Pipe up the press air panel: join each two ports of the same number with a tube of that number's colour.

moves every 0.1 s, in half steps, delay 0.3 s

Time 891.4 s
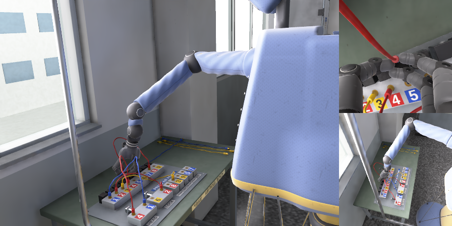C516 R434682599470595510582521553000t500487661i515515661m485498657e535545650

hold
hold
hold
hold
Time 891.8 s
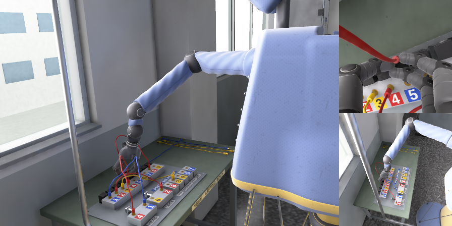C516 R434682599470595510582520553000t500488661i515515661m485498657e535545650

hold
hold
hold
hold
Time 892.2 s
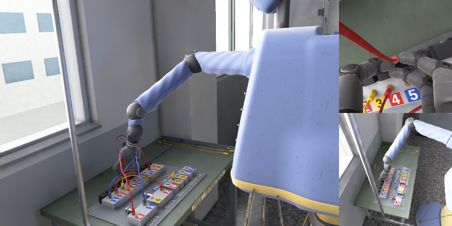C516 R434682599470595510582520553000t500488661i515515661m485498657e535545650

hold
hold
hold
hold
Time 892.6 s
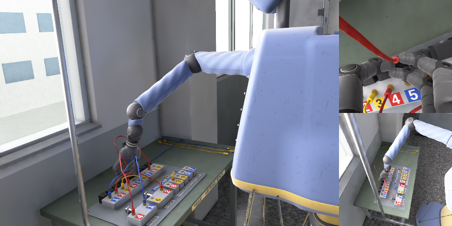C516 R434682599470595510582520553000t500488661i515515661m485498657e535545650

hold
hold
hold
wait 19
Rt500525480i500476485
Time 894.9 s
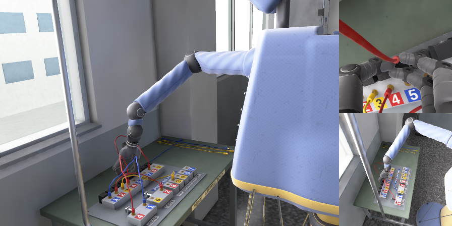C516 R434682599470595510582520553000t500488661i515515661m485498657e535545650

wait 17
R503494497
R503492497
R503486497
R505478496
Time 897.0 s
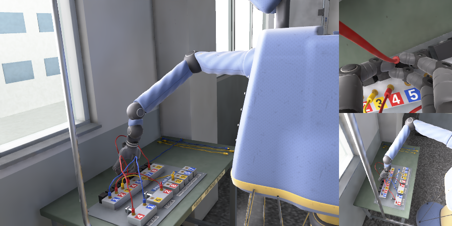C516 R434682599470595510582520553000t500488660i515516661m485498657e535545650

R514470498507500496500
R524466497512500492500
R516476497509500495500t500522483i500476486m500491493
Rt500523481i500474485m500489492
